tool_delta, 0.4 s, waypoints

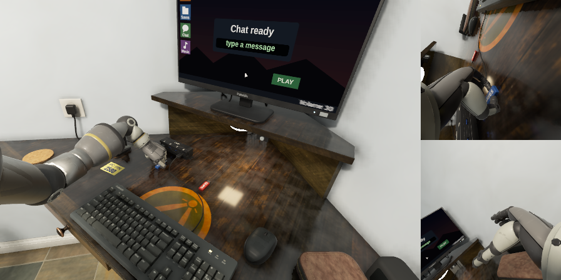R 139 167 1, 7 5 100, 98 -21 -6, 81, tips 13 -10 103, 18 89 104, 3 90 105, -11 90 102, -24 88 86. L -170 504 637, 20 93 31, -83 0 55, 6, tips 15 -25 91, 15 -51 93, 5 -37 52, -9 -36 47, -18 -35 43. Camera 1265, 3 50 86, 100 -6 0

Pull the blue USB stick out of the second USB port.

R500500500 L500500501500500500502t500501500i500498500m500500500r500500500l500500500
